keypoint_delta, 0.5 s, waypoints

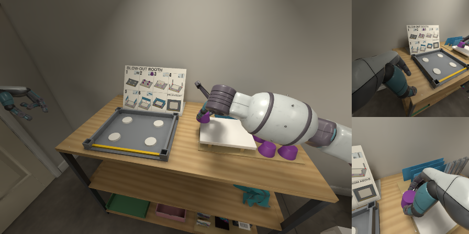R 145 396 575, -35 84 42, 77 0 64, 50, tips 22 21 153, 30 89 154, 6 93 155. L -618 344 505, 53 82 -20, -34 -1 -94, 25, tips 21 -26 154, 22 -90 155, 9 -54 93. Base. Head -9 36. Camera 533, 0 59 81, 100 0 0

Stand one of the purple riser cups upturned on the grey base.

R319501557498499479456499478t501509499i500495499m500496499 L500500500498500496501500504t500500500i500500500m499500500 B500500500 E499500
